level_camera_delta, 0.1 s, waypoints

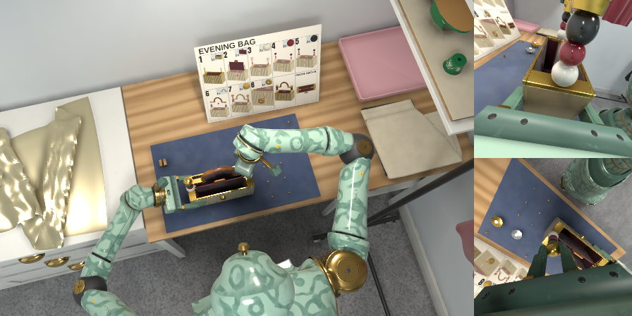R 39 1174 361, 1 100 -1, -43 -1 -90, 25. L -122 1312 322, 92 33 22, 23 0 -97, 80. Base. Camera 1386, 0 95 31, 100 0 0

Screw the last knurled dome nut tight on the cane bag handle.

R499500500500498500510 L500500500500500500491 B500500500
